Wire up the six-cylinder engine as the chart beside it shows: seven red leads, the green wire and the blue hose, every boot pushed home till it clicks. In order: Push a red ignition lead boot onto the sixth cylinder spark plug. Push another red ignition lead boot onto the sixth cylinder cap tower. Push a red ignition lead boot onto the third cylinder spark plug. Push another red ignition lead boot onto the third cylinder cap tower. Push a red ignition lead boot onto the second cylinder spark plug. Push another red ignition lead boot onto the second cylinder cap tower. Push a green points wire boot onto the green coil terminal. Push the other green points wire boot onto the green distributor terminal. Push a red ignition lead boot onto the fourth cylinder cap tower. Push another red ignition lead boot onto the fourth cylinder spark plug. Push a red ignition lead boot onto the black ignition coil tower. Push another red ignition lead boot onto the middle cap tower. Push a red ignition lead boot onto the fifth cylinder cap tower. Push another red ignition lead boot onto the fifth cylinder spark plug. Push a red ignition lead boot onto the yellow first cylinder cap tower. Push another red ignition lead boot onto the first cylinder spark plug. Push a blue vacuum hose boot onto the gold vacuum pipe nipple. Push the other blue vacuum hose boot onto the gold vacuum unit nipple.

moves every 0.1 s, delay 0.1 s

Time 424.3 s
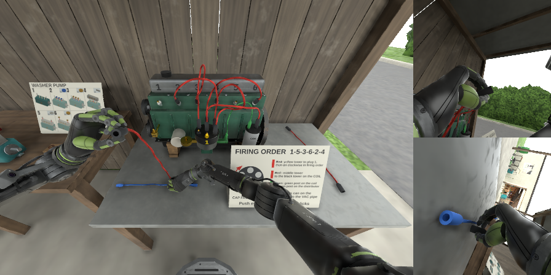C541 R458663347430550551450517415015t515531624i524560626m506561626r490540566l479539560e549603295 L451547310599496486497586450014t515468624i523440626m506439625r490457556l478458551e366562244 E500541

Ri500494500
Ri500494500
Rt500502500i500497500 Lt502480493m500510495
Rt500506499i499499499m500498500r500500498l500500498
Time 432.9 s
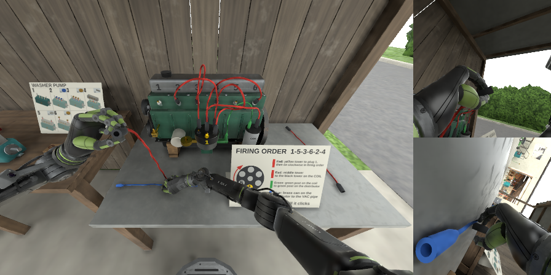C541 R452663349436540566436520426035t515522624i524571626m507572625r490540566l478539559e550609290 L451547310599496486497586450014t515469624i523441625m507439625r490457556l478458551e367562244 E500541

hold
R501499500t500505500i500494500m500496500
Rm500495500
Rt500505500i500494500
Rt500504500i500493499m500495500
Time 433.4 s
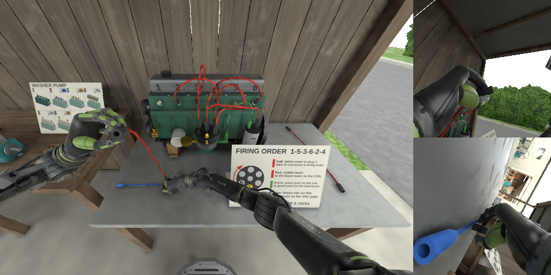C541 R452663349436540566436520426028t515525624i524567626m507569625r490540566l478539559e549609290 L451547310599496486497586450014t515469624i523441625m507439625r490457556l478458551e367562244 E500541

Rt500504500i500494499m500495500
Rt500504500i500494500m500495500
Rt500504500i500496500m500495500
Rt500499500i500501500m500495500 Li499510496m499508496
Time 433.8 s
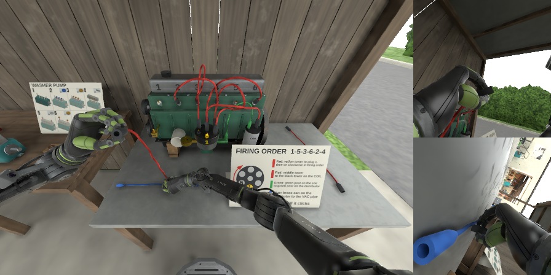C541 R452663349436540566436520426017t515530624i524561625m507563625r490540566l478539559e549609290 L451547310599496486497586450014t515469624i523441625m507439625r490457556l478458551e367562244 E500541

Rt500505499i499497499m499498499
Rt500507498i499496499m499498498r500500498l501500498
Rm500498499r500500497
Rl501500497
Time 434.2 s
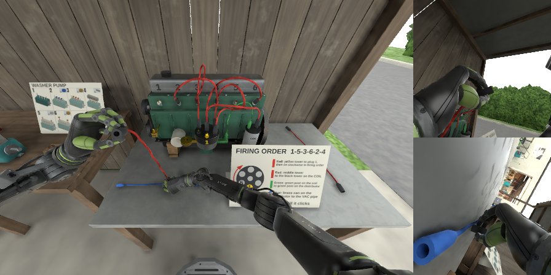C541 R452663349436540566436520426016t515530625i524559625m506561625r490540566l479539559e549609290 L451547310599496486497586450014t515469624i524441625m506440625r490457556l478458551e367562244 E500541

Rr500500497
Rr500501498l500501498
hold
hold
hold
